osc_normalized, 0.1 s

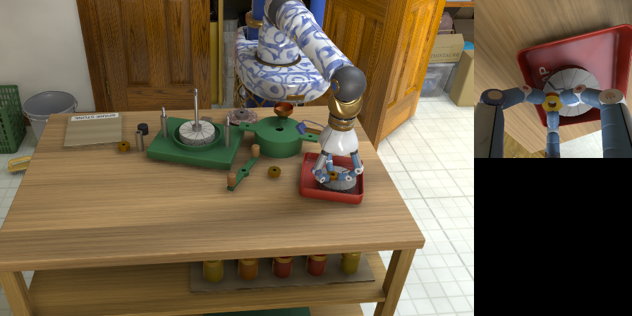R 692 35 48, 0 0 -100, -51 86 0, 23, tips 0 -20 132, 16 9 132, -17 10 132. Base. Camera 1572 -287 761, -80 8 -59, 9 100 2

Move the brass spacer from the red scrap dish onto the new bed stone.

[-0.003, 0.006, 0.003, 0.000, 0.000, 0.000, 0.89, 0.000, 0.000, 0.000, 0.000, 0.000, 0.000, 0.000, 0.000, 0.000, 0.000, 0.000, 0.000]
